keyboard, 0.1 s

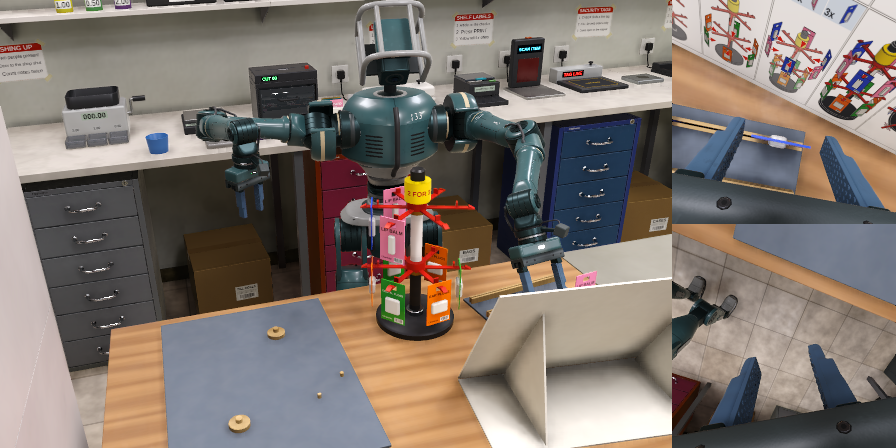R -241 659 1523, 1 100 1, -65 1 -76, 46. L 447 763 1233, 21 85 -48, -92 1 -39, 73. Base. Camera 907, -1 42 91, 100 3 0

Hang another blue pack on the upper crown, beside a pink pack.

L> f1
